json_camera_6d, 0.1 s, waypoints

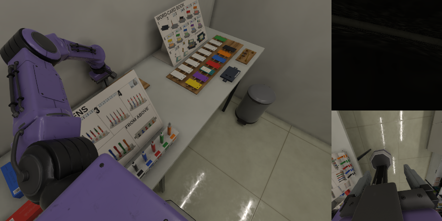R 346 82 255, 0 59 81, 81 48 -34, 94. L -331 -132 879, -6 55 83, 63 -63 46, 11. Base. Head 36 54. Camera 671, 0 -59 -81
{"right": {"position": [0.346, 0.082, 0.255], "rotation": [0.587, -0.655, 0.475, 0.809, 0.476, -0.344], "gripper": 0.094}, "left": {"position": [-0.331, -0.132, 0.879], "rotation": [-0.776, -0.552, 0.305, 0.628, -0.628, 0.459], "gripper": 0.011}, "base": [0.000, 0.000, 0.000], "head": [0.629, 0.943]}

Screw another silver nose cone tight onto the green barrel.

{"right": {"position": [0.347, 0.082, 0.255], "rotation": [0.587, -0.656, 0.475, 0.809, 0.476, -0.344], "gripper": 0.094}, "left": {"position": [-0.328, -0.155, 0.842], "rotation": [-0.775, -0.552, 0.307, 0.629, -0.626, 0.461], "gripper": 0.000}, "base": [0.000, 0.000, 0.000], "head": [0.626, 0.941]}
